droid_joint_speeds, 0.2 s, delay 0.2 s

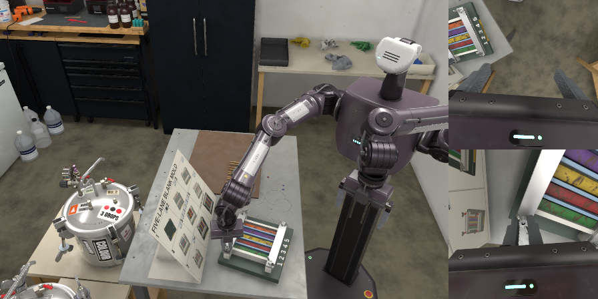R joints 90 12 -118 32 -74 23 67, 653 -239 85, -1 -1 -100, -72 70 0, 14. L joints 146 14 -131 84 -77 55 146, 511 123 404, 0 0 -100, 0 100 0, 110. Torso joints 939. Base. Camera 1259 277 1162, -59 -51 -62, -65 76 -1

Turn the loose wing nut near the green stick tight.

[0.00, -0.01, -0.06, -0.01, 0.03, 0.07, 2.16, 1.00, -0.01, 0.00, 0.00, 0.00, 0.01, -0.01, 0.01, 0.00, 0.004, 0.000, 0.000, 0.00]
